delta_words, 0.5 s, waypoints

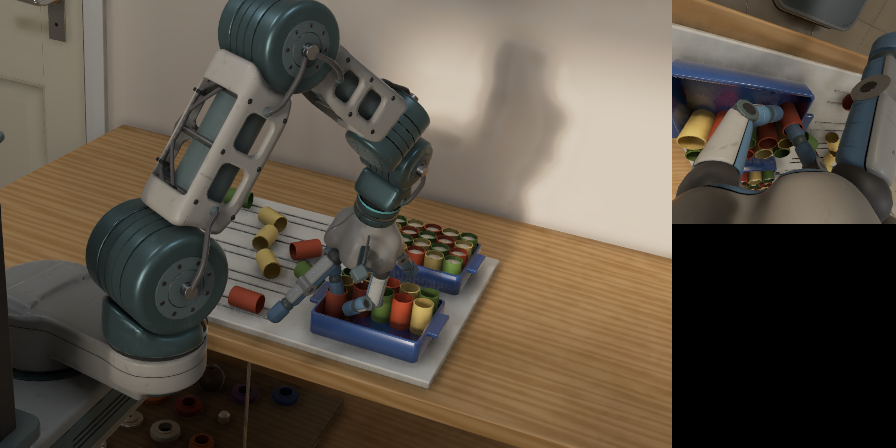R 74 704 1193, -16 96 23, -59 -28 76, 10, tips 0 -15 158, 122 0 140, 0 14 158, -122 0 140. Base. Camera 764, 4 44 90, 100 -9 0

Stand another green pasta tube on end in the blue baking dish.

R up 30 away 17 tipnear 2 ccw 2 tipright 2 open 17t500489500i502500498m500511500r498500498 B500500500
